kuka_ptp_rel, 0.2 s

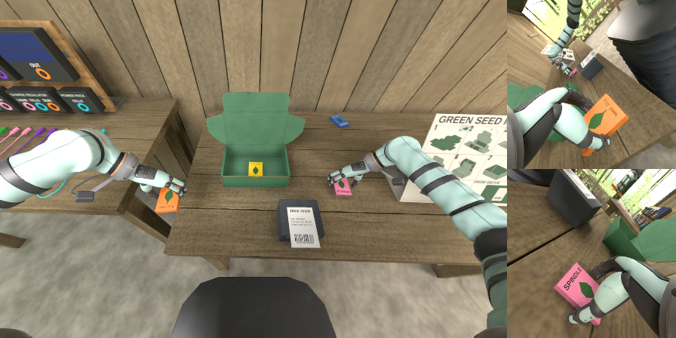R joints 37 58 -28 77 127 -91 -50, 492 -332 17, 0 0 -100, 9 100 0, 71, tips 13 -3 104, 17 81 106, 3 81 105. L joints 33 80 -26 124 127 -75 -21, 376 234 143, 0 0 -100, -9 100 0, 51, tips 13 -8 104, 18 -71 105, 4 -72 105. Torso joints 222. Base. Head 0 44. Camera 152 0 557, 60 0 -80, 0 -100 0

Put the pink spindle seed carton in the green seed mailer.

R: PTP_REL {A1 -0.06, A2 -0.17, A3 -0.03, A4 -0.21, A5 -0.14, A6 0.09, A7 -0.23}
R: GRIP(71.4)
L: GRIP(36.5)
